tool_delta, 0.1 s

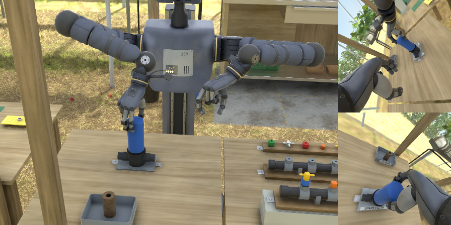R -114 762 1286, 1 100 0, -49 0 -87, 50, tips 14 13 124, 24 78 125, 7 78 125, -10 43 56, -22 42 51. L 145 695 1268, -8 96 -28, 98 13 17, 46, tips 15 -16 124, 24 -77 125, 6 -78 126, -10 -40 66, -21 -39 60. Base. Camera 930, 0 49 87, 100 0 0

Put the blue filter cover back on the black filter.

R500498500499499556485t505536491i498481496m500481494r500500500l500500500 L500500500500500500501t500500500i500500500m500499500r500500499l500500500 B500500500
